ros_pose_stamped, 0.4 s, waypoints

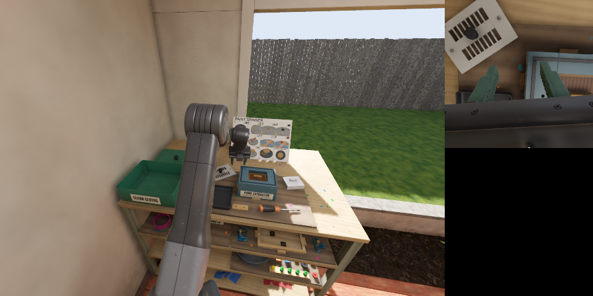R 586 -458 1004, 31 -15 -94, -46 -89 0, 58. Camera -87 -41 1577, 77 -37 -52, -43 -90 0
pose: {position: {x: 0.5862, y: -0.4576, z: 1.0042}, orientation: {x: 0.957, y: -0.231, z: 0.172, w: 0.039}}
gripper: {position: 0.0575}

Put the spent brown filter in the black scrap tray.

pose: {position: {x: 0.4855, y: -0.5157, z: 1.0000}, orientation: {x: 0.940, y: -0.293, z: 0.169, w: 0.051}}
